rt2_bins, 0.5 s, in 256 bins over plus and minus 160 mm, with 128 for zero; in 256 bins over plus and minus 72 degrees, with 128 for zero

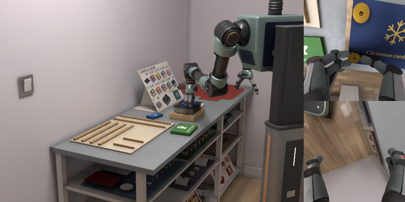R 638 -268 119, 0 -4 -100, 95 32 -1, 126, tips 0 -86 139, 12 85 140, -12 85 140. L 530 194 85, 0 0 -100, 72 -69 1, 20, tips 0 22 130, 12 -17 130, -12 -13 131. Base. Camera -1508 1193 741, 90 -34 -26, -35 -94 0

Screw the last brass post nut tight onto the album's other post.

0 128 128 128 128 128 128 0 128 128 128 128 128 128 128 128 128 128 128 128 128 128 24 254 128 123 126 128 133 127 128 129 126 128 128 128
